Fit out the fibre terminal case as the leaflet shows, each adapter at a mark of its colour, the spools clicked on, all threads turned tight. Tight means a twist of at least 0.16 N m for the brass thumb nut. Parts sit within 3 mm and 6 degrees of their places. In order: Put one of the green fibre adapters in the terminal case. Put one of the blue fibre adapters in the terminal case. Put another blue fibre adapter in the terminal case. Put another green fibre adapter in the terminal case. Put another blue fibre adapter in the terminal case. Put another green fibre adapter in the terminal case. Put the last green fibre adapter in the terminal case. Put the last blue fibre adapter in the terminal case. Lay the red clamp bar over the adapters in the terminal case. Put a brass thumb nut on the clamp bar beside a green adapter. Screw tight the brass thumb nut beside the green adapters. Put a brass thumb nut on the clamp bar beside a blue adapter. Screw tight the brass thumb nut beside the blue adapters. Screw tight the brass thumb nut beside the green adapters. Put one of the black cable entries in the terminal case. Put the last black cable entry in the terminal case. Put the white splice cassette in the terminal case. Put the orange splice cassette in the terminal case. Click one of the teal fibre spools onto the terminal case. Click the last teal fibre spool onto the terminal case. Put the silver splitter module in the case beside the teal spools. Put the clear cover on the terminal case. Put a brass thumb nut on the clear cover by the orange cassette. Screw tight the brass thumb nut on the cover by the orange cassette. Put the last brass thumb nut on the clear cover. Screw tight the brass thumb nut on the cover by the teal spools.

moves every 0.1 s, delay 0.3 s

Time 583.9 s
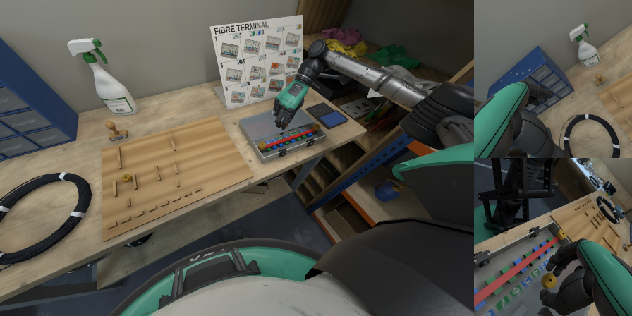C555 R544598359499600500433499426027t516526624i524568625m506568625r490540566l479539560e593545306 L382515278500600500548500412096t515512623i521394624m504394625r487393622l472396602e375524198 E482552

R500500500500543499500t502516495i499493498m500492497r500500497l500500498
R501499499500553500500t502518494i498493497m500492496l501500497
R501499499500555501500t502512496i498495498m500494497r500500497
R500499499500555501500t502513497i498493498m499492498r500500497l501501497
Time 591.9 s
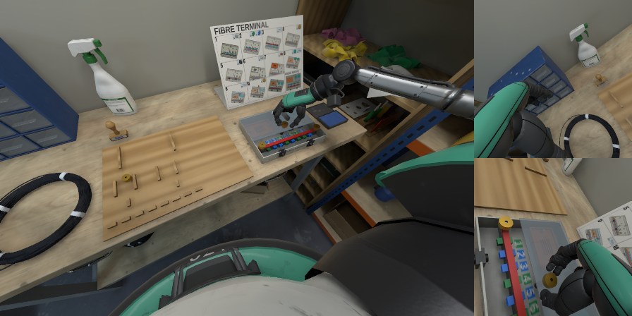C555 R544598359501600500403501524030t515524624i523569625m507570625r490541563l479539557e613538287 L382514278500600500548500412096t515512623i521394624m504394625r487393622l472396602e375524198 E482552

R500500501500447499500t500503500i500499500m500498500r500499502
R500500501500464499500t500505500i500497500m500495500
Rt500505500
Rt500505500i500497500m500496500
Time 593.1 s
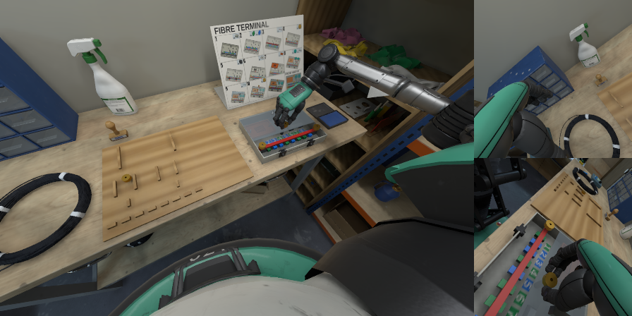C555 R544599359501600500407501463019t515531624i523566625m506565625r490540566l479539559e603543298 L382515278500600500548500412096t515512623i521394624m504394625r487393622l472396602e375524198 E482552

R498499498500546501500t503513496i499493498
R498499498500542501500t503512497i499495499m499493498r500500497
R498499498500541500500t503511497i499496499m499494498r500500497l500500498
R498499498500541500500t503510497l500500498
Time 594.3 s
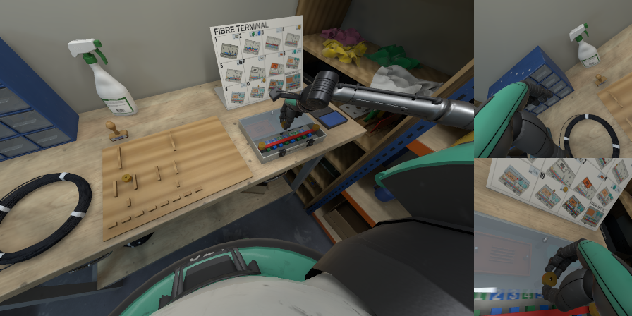C555 R544599359500600499502501600017t515532624i524565625m506564625r491541557l479541552e613539288 L382515278500600500548500412096t515512623i521394624m504394625r487393622l472396602e375524198 E482552

R500499501500499499500t500499500m500501500
R500499500500471500500t501499500i501502500m500502500
R500499499500453500500t501499499i500503500m500503499
R500498498501446501500t501498500i500504500m500503500
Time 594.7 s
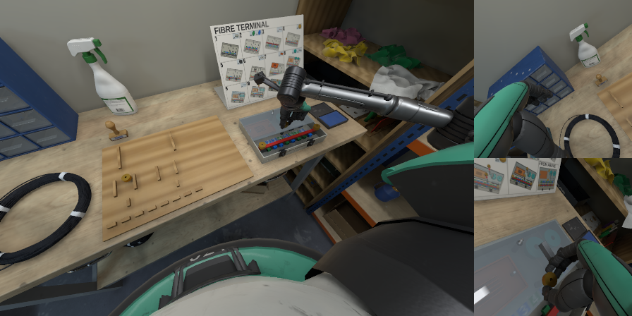C555 R544598359499600500566500575018t514531624i523565625m506564625r490542556l478541551e603545298 L382514278500600500548500412096t515512623i521394624m504394625r487393622l472396602e375524198 E482552

R500498498501446501500t500497500i500502500m500503500
R501498499501448501500t500496500r499499502l501500501
R501498500501451501500t500496500r500497503l501498503
R501499500501455502500m500501500r499499506l501499505
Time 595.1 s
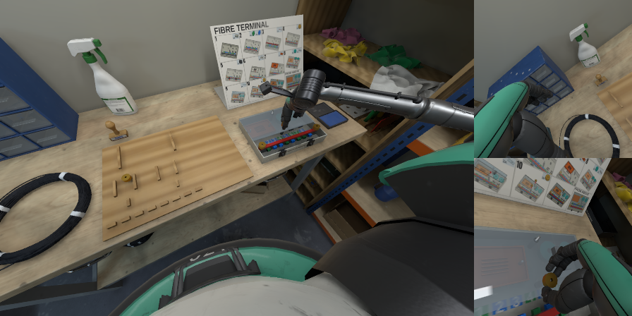C555 R543598359500600499516501599023t515529623i524568625m506567625r491542556l478540552e612540289 L382514278500600500548500412096t515512623i521394624m504394625r487393622l472396602e375524198 E482552

R501499501501458502500t500498501i500501501l500499504
R502499502501459501500r500500503
R501499502501459501500r500500502l500500502
R500499501500458501500r500500502
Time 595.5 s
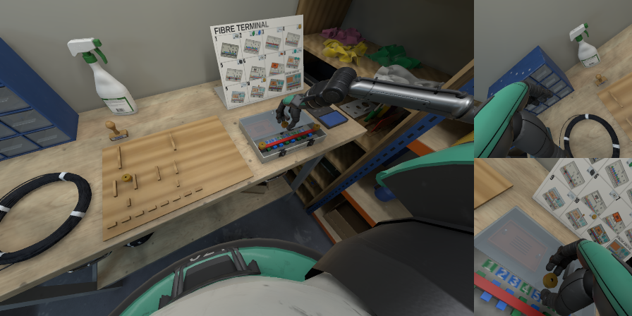C555 R544598359501600499448501586029t515525624i524569625m506569625r491539560l479539555e617534281 L382514278500600500548500412096t515512623i521394624m504394625r487393622l472396602e375524198 E482552

R500499501500454501500r500500502l500500502
R500499501500449501500r500500502e479514530
R500500501500445500500r500500502
R500500501501444500500
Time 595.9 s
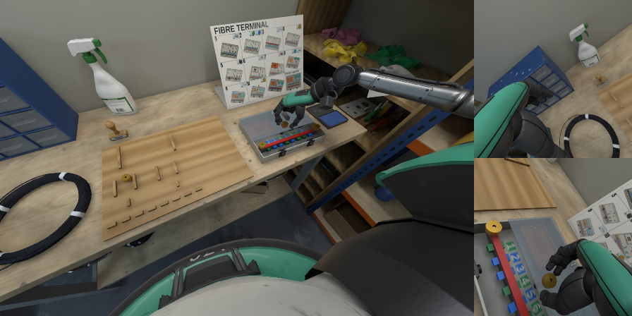C555 R544598359501600500413500549031t515524625i524570626m506570625r490540563l479539558e615536284 L382514278500600500548500412096t515512623i521394624m504394625r487393622l472396602e375524198 E482552

R500501501500444500500
R501501501500446499500
R500500500500462499500e471502524
hold
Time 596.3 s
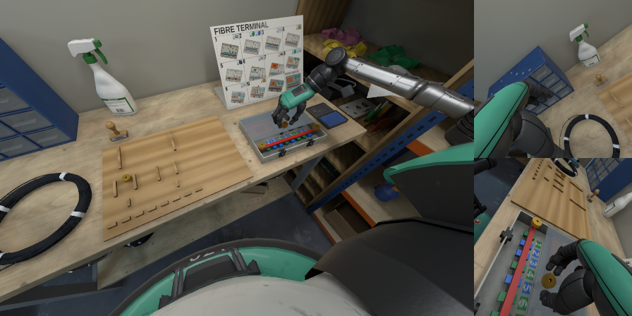C555 R544598359499600501405500468031t515524625i524570626m506570625r490540566l478539559e604543297 L382515278500600500548500412096t515512623i521394624m504394625r487393622l472396602e375524198 E482552

hold
hold
R501500500t500503500i500497500m500499501
R501500500t500506500i500494500m500496501
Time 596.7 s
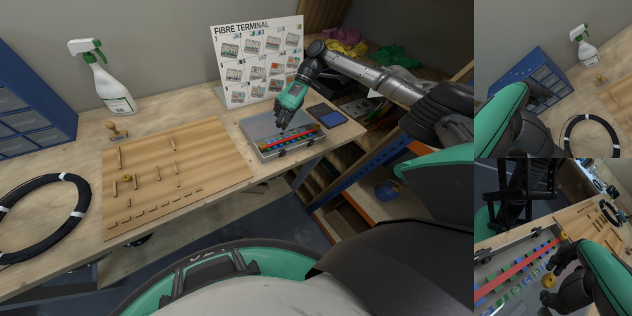C555 R544598359499600500434499425031t515524625i524570626m506570625r490540566l478539559e593545306 L382515278500600500548500412096t515512623i521394624m504394625r487393622l472396602e375524198 E482552

R501500500i500494500
R501501500500504500500t500502500i500498500m500497500
R500501499500523500500t501507498i499496499m500496498r500500499
R500500499500543500500t501513496i499493498m500493497r500500497l501501498
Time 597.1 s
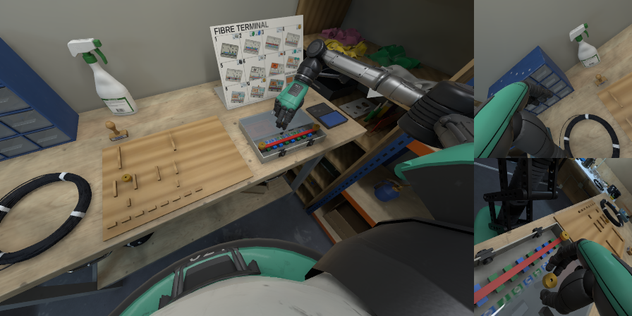C555 R544598359500600500434500425029t515525625i524569626m506569625r490540566l478539559e593545306 L382514278500600500548500412096t515512623i521394624m504394625r487393622l472396602e375524198 E482552

R501499499499553500500i499493498
R501498499500555500500t501512497i499494498m500493498r500500497l501501497
R500498499500555501500r500500497
R500498499500554501500t501510497r500500497l500500498
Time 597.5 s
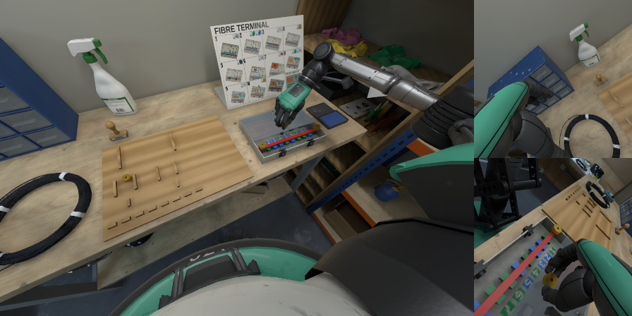C555 R544599359500600500420500440019t515531624i524564625m506565625r490540566l478539559e600544301 L382515278500600500548500412096t515512623i521394624m504394625r487393622l472396602e375524198 E482552

R500498499500550501500t501508498m500494498r500500497l500500498
R499498500500546501500t501507498i499496499m500495498r500500497l500500498
R499499500500543501500t501505498i500497499m500496498l500501498
R499499499500541500500t501504499r500501498l500501498
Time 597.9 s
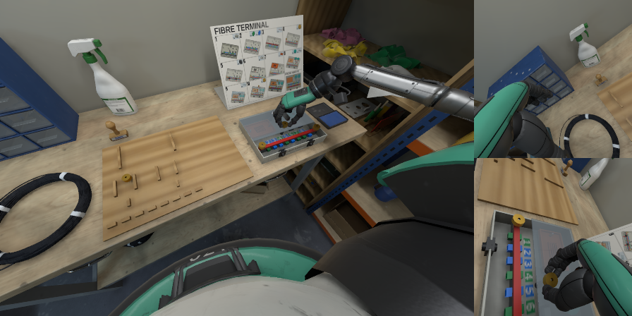C555 R544599359501600500401501513016t515533624i524563625m506565625r490540562l479540556e613538287 L382514278500600500548500412096t515512623i521394624m504394625r487393622l472396602e375524198 E482552

R499499499500540500500l500501498
R499499499499543499500t501506499m499494498
R500499499499547499500t502508498i499496499m499493498r500501499
R500500500500550499500e488512520
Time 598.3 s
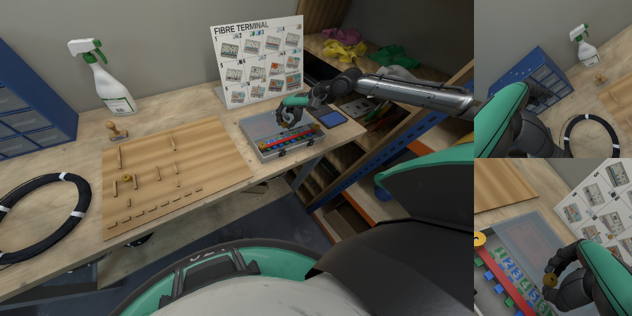C555 R544599359500600499434501575017t515532624i524563625m507566625r490540559l479541553e617534281 L382514278500600500548500412096t515512623i521394624m504394625r487393622l472396602e375524198 E482552

R500500501500553499500t501507498r499501499
R501499501500555499500t500506498m500494498r499501499l500501499
R501500501499556498500t500505498m500495498
R501500500499544498500t500503499i500498499m500498499
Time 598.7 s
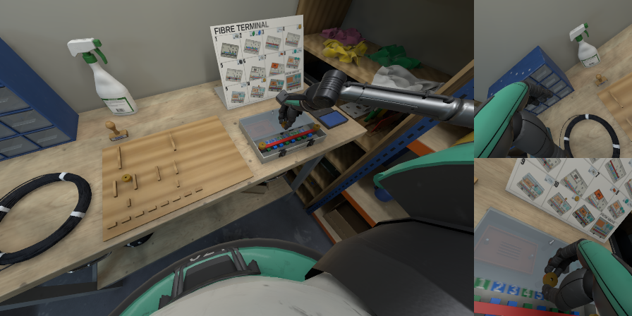C555 R544598359499600499494501600017t516533624i524563625m506565625r490541557l478541552e615537285 L382514278500600500548500412096t515512623i521394624m504394625r487393622l472396602e375524198 E482552

R501499500499523498500t500501500i500501500m500501500r501499501l500499501
R501499499500495499500t500501500i500502500m500502500
R501499498500468500500t501500500i500503500m500503500
R501499498500451501500t500499499i500503500m500503500
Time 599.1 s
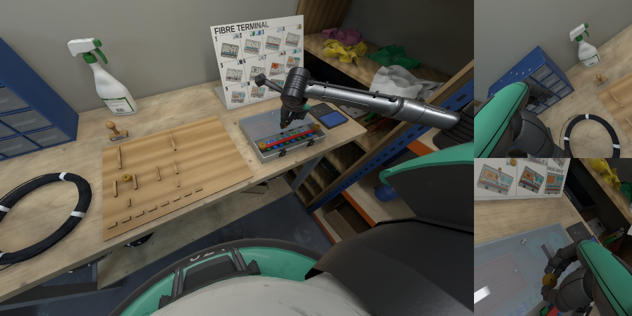C555 R544598359499600500562500578017t516531624i524562625m506564625r490542556l478542551e604546297 L382515278500600500548500412096t515512623i521394624m504394625r487393622l472396602e375524198 E482552

R501499498500445501500t499498499i500503500m500503500
R500498498501445501500t499495500i500504500m500503500r500499502l500500502
R499498498501448501500i500504500r500498503
R499498499501451502500t499496501r499499506l501498504
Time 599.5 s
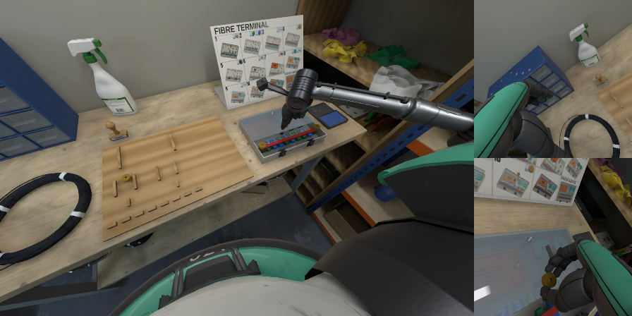C555 R544598360500600500534500594022t517529624i524565625m506567625r491541557l478541552e609542292 L382514278500600500548500412096t515512623i521394624m504394625r487393622l472396602e375524198 E482552

R501499501501455502500l501499503
R502499502501458502500
R501499502501459502500r500500502l500500502
R500498501501458502500r500500502
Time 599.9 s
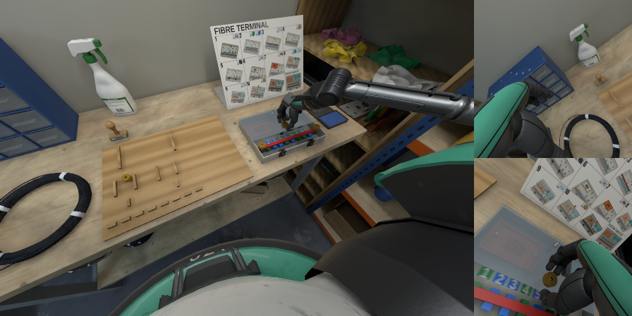C555 R544598359501600499462501592030t515525624i524570625m506570625r491539561l478541554e617535282 L382514278500600500548500412096t515512623i521394624m504394625r487393622l472396602e375524198 E482552

R500498501501457501500l500500502
R500499501501453501500e486512522
R500500502501448501500r500501501
R500500502501445501500l500499501
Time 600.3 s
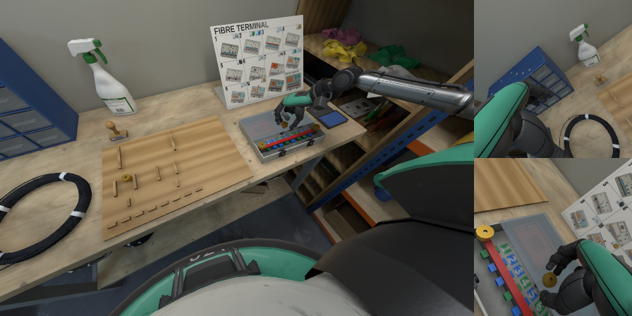C555 R544598359501600499416501554032t515524625i524570625m506570625r490540565l478540557e616535283 L382514278500600500548500412096t515512623i521394624m504394625r487393622l472396602e375524198 E482552

R500501501500445500500e466515538
R500500501500445499500l501499501
R500499501500447499500t500503500i500499501m500498501
R500500501500465499500t500506500i500496501m500496501
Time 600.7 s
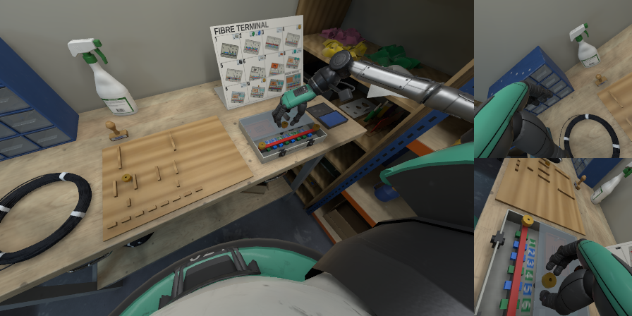C555 R544598359500600501401500485032t515524625i524570625m506570625r490540566l478540559e608542294 L382514278500600500548500412096t515512623i521394624m504394625r487393622l472396602e375524198 E482552

R500501500500486499500m500495500
Rt500504500i499494500m500495500
R501500499500503499500t500507498i499495498m500496498r500500499l500500499
R501500500500521499500t501513496i499493498m500493497r500500497l500500498
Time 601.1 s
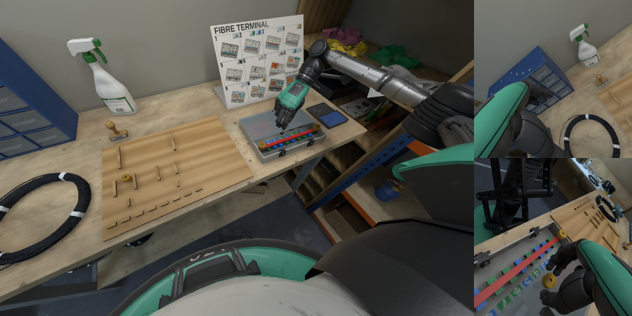C556 R544598359499600500433499426028t515526625i524570626m506569626r490540566l479539560e594545306 L382514278500600500548500412096t515512623i521394624m504394625r487393622l472396602e375524198 E482552

R500500500500541500500t501515496i499494498m500492497l501500497e531493475
R500499499500552500500t501508498i500497499m500494498r500500497
R501499499500555501500t501512496i499495498m500492497r500500497l501501497
R500499499500555501500t501511496r500500497
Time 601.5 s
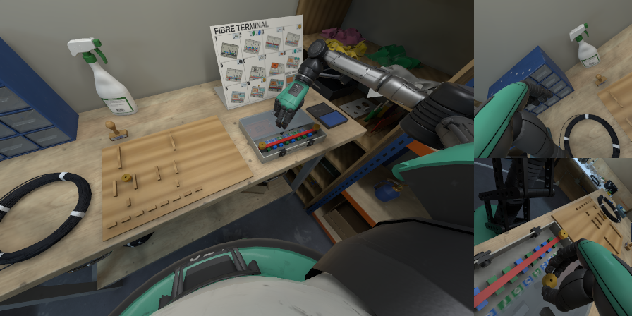C555 R544598359500600500431500427018t515531624i523564625m506565625r490540566l479539559e595545305 L382514278500600500548500412096t515512623i521394624m504394625r487393622l472396602e375524198 E482552

R500499499500555501500t501509497i499496499m499493497r500500497l500500498
R499499500500551501500r500500497l500500498
R499499500500546501500t501510497i499495499l500500498
R499499499500543500500t501512496m500492497r500501497l500501498
